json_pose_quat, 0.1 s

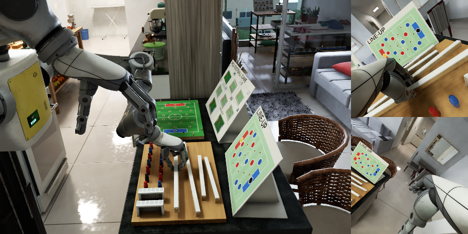R 519 -475 483, 0 0 -100, 100 0 0, 104, tips 9 -10 133, 25 112 135, 7 113 135, -11 113 131. L 610 -35 61, 10 0 -100, -99 -3 -10, 9, tips 16 -36 135, 26 -61 135, 8 -62 135, -11 -43 72. Base. Camera 642 -943 730, -2 89 -45, 100 0 -5
{"right": {"position": [0.519, -0.475, 0.483], "rotation": [0.002, -0.707, -0.707, 0.000], "gripper": 0.104, "thumb": [0.009, -0.010, 0.133], "index": [0.025, 0.112, 0.135], "middle": [0.007, 0.113, 0.135], "ring": [-0.011, 0.113, 0.131]}, "left": {"position": [0.610, -0.035, 0.061], "rotation": [0.035, -0.716, 0.696, -0.034], "gripper": 0.009, "thumb": [0.016, -0.036, 0.135], "index": [0.026, -0.061, 0.135], "middle": [0.008, -0.062, 0.135], "ring": [-0.011, -0.043, 0.072]}, "base": [0.000, 0.000, 0.000]}

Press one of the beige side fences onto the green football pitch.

{"right": {"rotation": [0.001, -0.707, -0.707, 0.000]}, "left": {"position": [0.611, -0.017, 0.100], "rotation": [0.036, -0.716, 0.696, -0.033], "gripper": 0.000, "thumb": [0.019, -0.053, 0.130], "index": [0.024, -0.053, 0.132], "middle": [0.007, -0.054, 0.131], "ring": [-0.011, -0.044, 0.071]}}
